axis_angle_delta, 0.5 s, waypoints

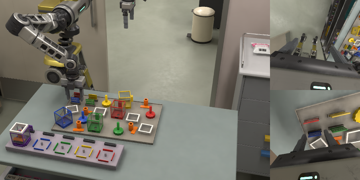R 224 -454 48, 0 1 -100, 100 4 0, 60. L 400 -53 307, 0 0 -100, 0 -100 0, 110. Base. Camera 895 -1863 1123, -21 80 -56, 97 25 0

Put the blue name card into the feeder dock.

right position: -0.1 0.0 -0.3; rotation: -1.00 -0.03 0.03 0.5; gripper: 3.9
left position: 0.0 0.0 0.0
